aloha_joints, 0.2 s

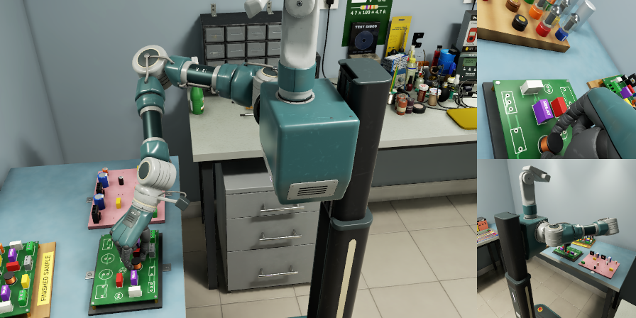R joints 92 36 -121 124 -148 45 -108, 426 22 34, 2 1 -100, 72 70 2, 11, tips 15 29 124, 15 65 126, 7 45 62, -10 42 56, -22 41 51. Torso joints 663. Base. Camera 295 856 885, -12 -82 -56, -99 14 0
[1.604, 0.622, -2.115, 2.167, -2.576, 0.781, -1.878, 0.12, 0.015, 0.029, 0.124, 0.015, 0.065, 0.126, 0.007, 0.045, 0.062, -0.010, 0.042, 0.056, -0.022, 0.041, 0.051, 0.663, 0.000, 0.000, 0.000]

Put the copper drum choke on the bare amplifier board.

[1.605, 0.622, -2.117, 2.165, -2.575, 0.771, -1.885, 0.18, 0.015, 0.025, 0.124, 0.015, 0.069, 0.126, 0.007, 0.045, 0.065, -0.010, 0.042, 0.058, -0.022, 0.041, 0.052, 0.663, 0.000, 0.000, 0.000]
